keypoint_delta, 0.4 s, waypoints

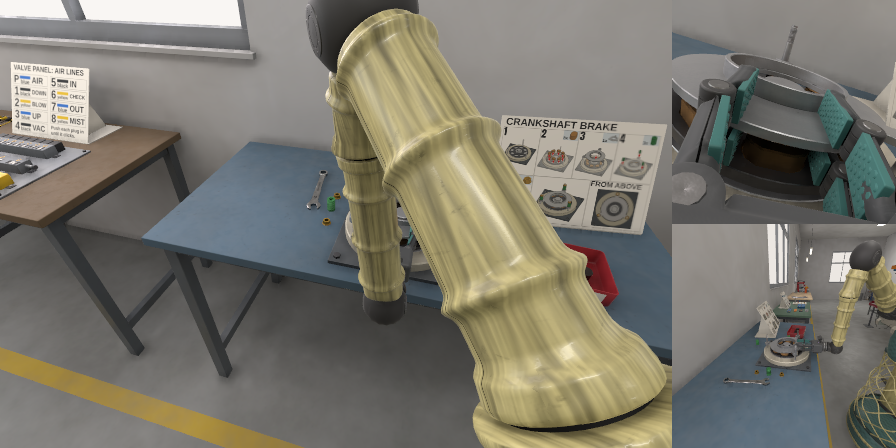R 157 527 635, 27 0 96, 96 0 -27, 50. Base. Camera 609, 0 62 78, 100 0 0

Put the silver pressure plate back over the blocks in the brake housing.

R497491487500515500500515500 B500500500
